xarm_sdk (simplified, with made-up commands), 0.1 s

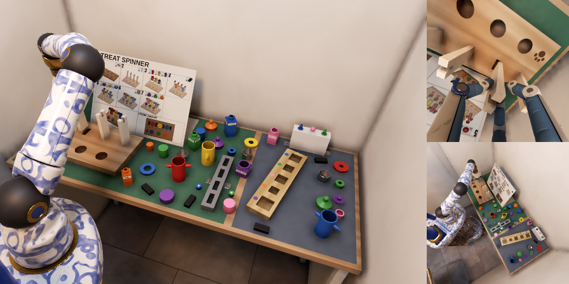R 592 21 152, 9 -4 -99, 46 89 1, 8, tips 0 -16 146, 5 8 142, -6 8 142. Base. Camera -414 -340 838, 74 -12 -66, -12 -99 5
arm.set_servo_cartesian([591.6, 21.2, 151.8, 179.5, 5.8, 152.6])
arm.set_gripper_position(46)
arm.move_thumb(0.0, -16.1, 145.8)
arm.move_index(5.2, 7.9, 142.3)
arm.move_middle(-5.9, 7.9, 142.2)
base.move(0.0, 0.0, 0.0)

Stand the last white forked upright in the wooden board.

arm.set_servo_cartesian([594.9, 16.9, 144.2, 181.4, 6.1, 153.8])
arm.set_gripper_position(69)
arm.move_thumb(0.0, 8.8, 131.6)
arm.move_index(-13.8, -9.0, 124.3)
arm.move_middle(13.9, -8.4, 125.1)
